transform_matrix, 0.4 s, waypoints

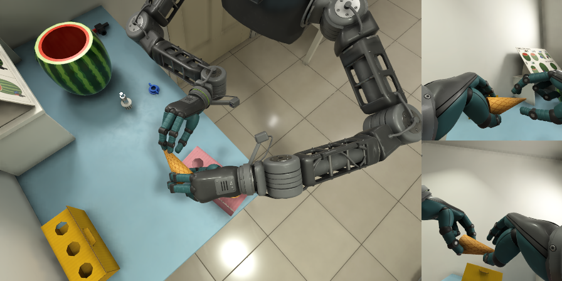R 602 124 203, 87 27 -41, 46 -17 87, 29, tips 15 24 125, 24 68 126, 6 67 125, -11 43 56. L 639 187 196, 19 -70 -69, -82 27 -50, 38, tips 16 -20 124, 23 -72 125, 6 -74 125, -10 -41 57. Base. Camera 718 328 745, -31 -25 -92, -63 78 1
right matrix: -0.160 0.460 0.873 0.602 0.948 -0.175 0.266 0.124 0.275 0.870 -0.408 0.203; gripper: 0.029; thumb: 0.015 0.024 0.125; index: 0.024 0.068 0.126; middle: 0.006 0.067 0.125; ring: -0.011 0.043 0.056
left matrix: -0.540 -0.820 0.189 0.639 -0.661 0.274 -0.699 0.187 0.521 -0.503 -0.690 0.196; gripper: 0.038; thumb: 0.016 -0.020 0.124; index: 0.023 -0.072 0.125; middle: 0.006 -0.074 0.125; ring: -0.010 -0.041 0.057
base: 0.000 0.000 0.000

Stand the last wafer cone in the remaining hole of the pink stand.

right matrix: -0.158 0.459 0.874 0.547 0.948 -0.176 0.264 0.056 0.275 0.871 -0.408 0.232; gripper: 0.041; thumb: 0.015 0.019 0.125; index: 0.024 0.075 0.126; middle: 0.006 0.074 0.125; ring: -0.010 0.040 0.065
left matrix: -0.586 -0.774 0.239 0.630 -0.736 0.385 -0.557 0.184 0.339 -0.502 -0.795 0.203; gripper: 0.023; thumb: 0.016 -0.028 0.123; index: 0.024 -0.068 0.125; middle: 0.006 -0.069 0.124; ring: -0.010 -0.042 0.056
